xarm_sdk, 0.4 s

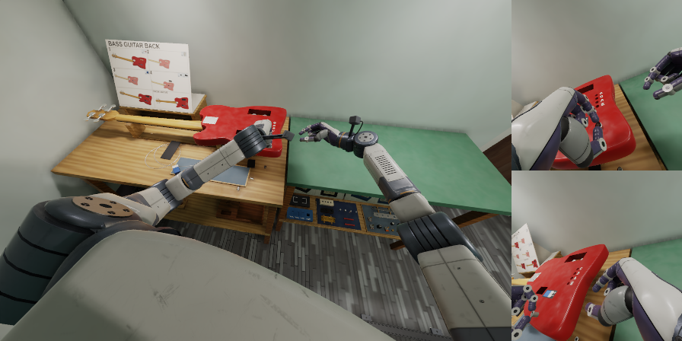R 680 93 969, -34 85 -41, 93 37 0, 10, tips 15 29 125, 16 65 125, 6 44 74, -10 40 66, -21 39 59. L 589 199 979, 40 -12 -91, -86 -40 -32, 1, tips 17 -34 106, 19 -56 109, 6 -45 67, -10 -41 59, -21 -41 54. Base. Head 26 53. Camera 117 33 1441, 54 26 -80, 44 -90 0
right.set_servo_cartesian([679.5, 92.8, 968.5, -179.7, -66.0, 111.4])
right.set_gripper_position(89)
right.move_thumb(14.9, 29.2, 124.6)
right.move_index(15.6, 64.6, 125.3)
right.move_middle(6.2, 43.9, 74.2)
right.move_ring(-9.8, 40.1, 65.8)
right.move_little(-21.4, 39.0, 59.3)
left.set_servo_cartesian([588.7, 199.2, 978.9, -160.4, -15.4, -70.6])
left.set_gripper_position(12)
left.move_thumb(17.3, -34.1, 106.2)
left.move_index(19.0, -56.4, 108.6)
left.move_middle(6.5, -44.5, 66.7)
left.move_ring(-9.5, -40.9, 59.3)
left.move_little(-21.4, -40.6, 53.9)
base.move(0.0, 0.0, 0.0)
head.move(26.0, 53.0)

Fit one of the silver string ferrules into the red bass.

right.set_servo_cartesian([679.5, 92.6, 968.6, -179.7, -66.0, 111.4])
right.set_gripper_position(91)
right.move_thumb(14.8, 29.3, 124.7)
right.move_index(14.6, 64.4, 126.0)
right.move_middle(6.1, 43.8, 74.1)
right.move_ring(-9.8, 40.1, 65.9)
right.move_little(-21.3, 39.0, 59.4)
left.set_servo_cartesian([630.2, 219.8, 977.4, -171.5, -9.0, -81.0])
left.set_gripper_position(0)
left.move_thumb(17.4, -37.5, 104.4)
left.move_index(19.6, -52.3, 106.5)
left.move_middle(6.5, -44.6, 66.6)
left.move_ring(-10.5, -41.9, 58.3)
left.move_little(-20.8, -40.3, 54.1)
base.move(0.0, 0.2, 0.0)
head.move(25.8, 53.0)
